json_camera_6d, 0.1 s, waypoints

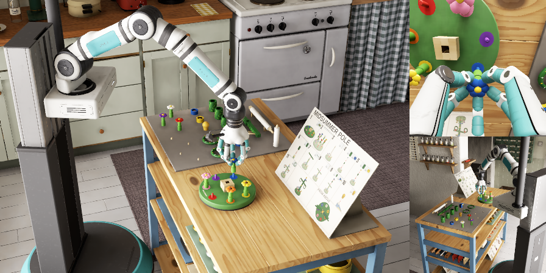R 108 86 2179, 1 86 50, 54 -43 73, 28, tips 0 -23 146, 22 -7 145, 13 18 146, -13 18 146, -21 -7 146. Base. Camera 2073, -1 -86 -50
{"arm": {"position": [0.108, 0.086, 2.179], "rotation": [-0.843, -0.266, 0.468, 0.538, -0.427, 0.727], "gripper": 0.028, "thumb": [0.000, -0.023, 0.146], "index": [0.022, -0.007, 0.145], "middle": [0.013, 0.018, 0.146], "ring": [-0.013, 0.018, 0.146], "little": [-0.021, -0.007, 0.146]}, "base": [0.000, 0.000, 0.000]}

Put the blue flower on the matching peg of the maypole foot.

{"arm": {"position": [0.109, 0.099, 2.189], "rotation": [-0.843, -0.261, 0.470, 0.537, -0.422, 0.730], "gripper": 0.013, "thumb": [0.000, -0.015, 0.142], "index": [0.011, -0.004, 0.140], "middle": [0.007, 0.009, 0.141], "ring": [-0.007, 0.008, 0.140], "little": [-0.010, -0.002, 0.140]}, "base": [0.000, 0.001, 0.000]}
